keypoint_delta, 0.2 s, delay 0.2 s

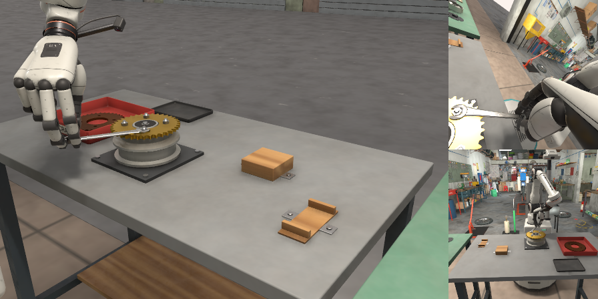R -307 312 813, 1 100 -6, 0 -6 -100, 8, tips 22 52 176, 35 79 178, 9 85 179, -15 61 79, -31 60 72. Base. Camera 409, -1 39 92, 100 1 0

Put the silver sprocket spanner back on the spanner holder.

R498499506499500496498502512t504523492i495479491m499482492r500500500l501499501 B500500500
